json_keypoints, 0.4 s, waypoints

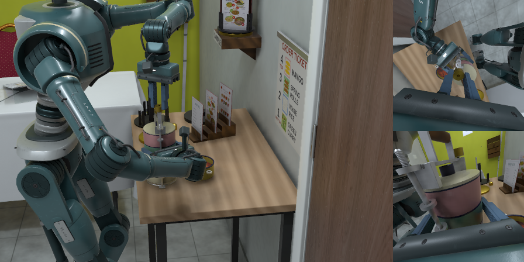R 302 -47 108, -53 84 -12, 85 53 0, 95. L 310 -104 274, 0 0 -100, -90 44 0, 24. Base. Camera 463 -1502 812, -3 91 -41, 100 3 -1
{"right": {"points": [365.0, -148.0, 122.6, 252.8, -77.8, 108.4, 350.5, -16.4, 108.2]}, "left": {"points": [310.2, -103.9, 393.7, 290.0, -93.8, 273.8, 329.8, -113.5, 273.7]}, "base": [0.0, 0.0, 0.000]}

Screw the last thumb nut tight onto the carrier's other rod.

{"right": {"points": [364.7, -148.0, 122.6, 254.6, -76.4, 108.4, 348.3, -17.7, 108.2]}, "left": {"points": [310.2, -103.0, 384.6, 292.6, -94.9, 264.6, 327.5, -111.2, 264.6]}}
